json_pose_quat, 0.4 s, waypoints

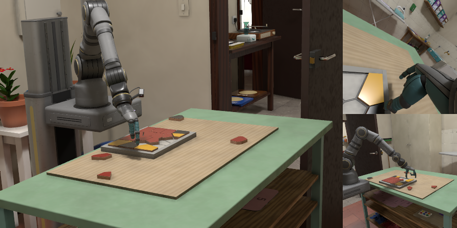R 468 -285 70, 7 6 -100, 74 -68 1, 43, tips 13 1 105, 13 77 105, 6 36 62. Base. Camera 1461 -1658 552, -51 83 -23, 85 52 -4
{"arm": {"position": [0.468, -0.285, 0.070], "rotation": [0.015, -0.915, -0.402, -0.043], "gripper": 0.043, "thumb": [0.013, 0.001, 0.105], "index": [0.013, 0.077, 0.105], "middle": [0.006, 0.036, 0.062]}, "base": [0.000, 0.000, 0.000]}

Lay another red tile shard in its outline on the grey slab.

{"arm": {"position": [0.403, -0.339, 0.055], "rotation": [0.042, -0.840, -0.534, -0.082], "thumb": [0.013, 0.002, 0.105], "index": [0.013, 0.076, 0.105]}}
